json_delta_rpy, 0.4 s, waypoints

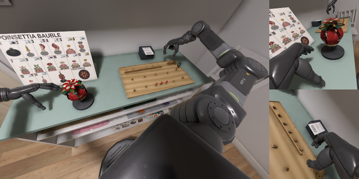R 364 -682 936, 1 2 -100, 100 5 1, 47, tips 15 16 124, 23 78 126, 7 78 125, -10 40 66, -22 39 60. L 562 84 861, -37 -39 -85, -31 91 -29, 96, tips 15 12 123, 21 -106 124, 4 -106 125, -13 -107 122, -28 -104 102. Base. Head -43 49. Camera 100 -55 1305, 40 -44 -80, -67 -74 7

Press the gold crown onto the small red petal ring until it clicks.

{"right": {"position": {"x": -22.0, "y": -122.5, "z": -62.7}, "rotation": {"roll": -1.0, "pitch": 0.4, "yaw": -19.6}, "thumb": {"thumb_x": 0.0, "thumb_y": -0.2, "thumb_z": 0.0}, "index": {"index_x": 0.0, "index_y": 0.2, "index_z": 0.0}, "middle": {"middle_x": 0.0, "middle_y": 0.1, "middle_z": 0.0}, "ring": {"ring_x": 0.7, "ring_y": 0.0, "ring_z": -0.6}, "little": {"little_x": 0.8, "little_y": -0.2, "little_z": -0.2}}, "left": {"position": {"x": 0.2, "y": 0.1, "z": -0.1}}, "base": {"forward": 0.0, "left": 0.1, "turn_left": 0.0}}
